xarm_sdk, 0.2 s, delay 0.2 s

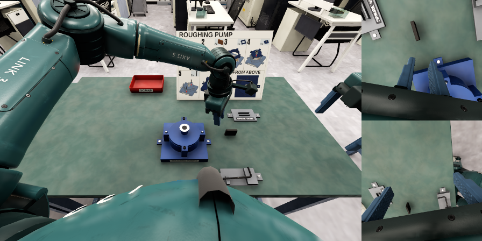R 407 -338 195, 0 0 -100, -99 -17 0, 110. L 473 -62 99, 1 -18 -98, -94 34 -8, 25. Base. Head 10 49. Camera 106 13 487, 65 11 -75, 17 -99 0
right.set_servo_cartesian([407.1, -337.7, 195.1, -179.8, 0.0, -80.4])
right.set_gripper_position(846)
left.set_servo_cartesian([473.0, -61.7, 98.9, -175.6, -9.3, -110.4])
left.set_gripper_position(195)
base.move(0.0, 0.0, 0.0)
head.move(9.7, 48.8)

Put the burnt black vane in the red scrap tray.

right.set_servo_cartesian([407.3, -337.7, 195.0, -179.8, 0.0, -80.4])
right.set_gripper_position(850)
left.set_servo_cartesian([477.4, -92.4, 75.6, -178.6, -22.5, -85.3])
base.move(-0.2, -0.1, 0.0)
head.move(9.8, 48.7)
